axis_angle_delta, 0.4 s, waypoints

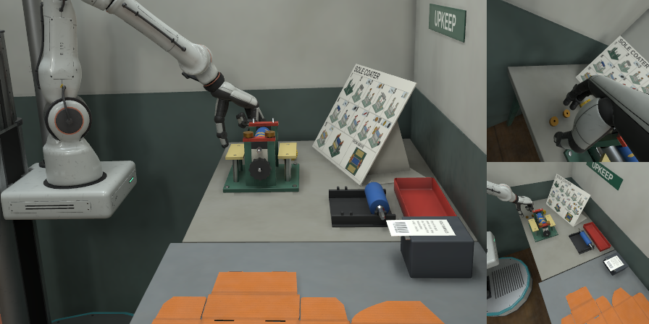R 496 240 72, 0 0 -100, 84 54 0, 70, tips 21 21 177, 34 112 178, 9 112 178, -14 57 93, -31 56 84. Base. Camera 669 -1569 532, -9 96 -28, 100 8 -5

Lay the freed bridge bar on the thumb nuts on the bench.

position: 7.0 -8.2 10.7; rotation: 0.00 0.01 -1.00 23.9; gripper: 9.5; thumb: 0.0 -1.2 0.0; index: 0.0 1.2 0.0; middle: 0.0 1.3 0.0; ring: 0.0 0.0 0.0; little: 0.0 0.0 0.0
base: 0.0 0.0 0.0
